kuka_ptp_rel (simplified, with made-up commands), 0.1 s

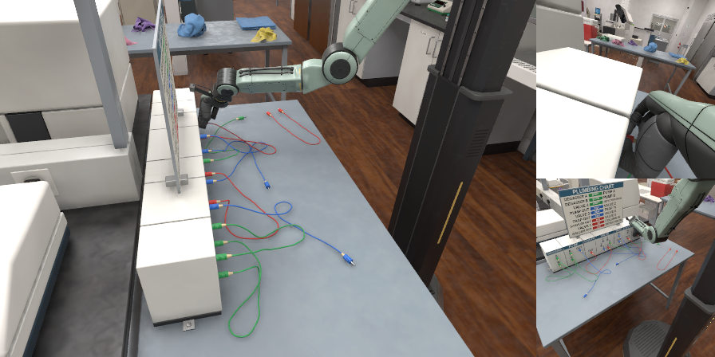R joints 17 24 60 -36 -58 94, 693 -279 55, 38 -1 -92, -2 -100 0, 0, tips 21 43 128, 24 70 132, 8 54 76, -13 51 68. Torso joints 822. Base. Camera 668 950 680, -15 -80 -58, -98 18 0

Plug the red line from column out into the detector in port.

GRIP(4.8)
SET_thumb({thumb_x -0.5, thumb_y -3.6, thumb_z 0.2})
SET_index({index_x 0.0, index_y 3.3, index_z -0.9})
SET_ring({ring_x 0.0, ring_y 0.0, ring_z 1.1})
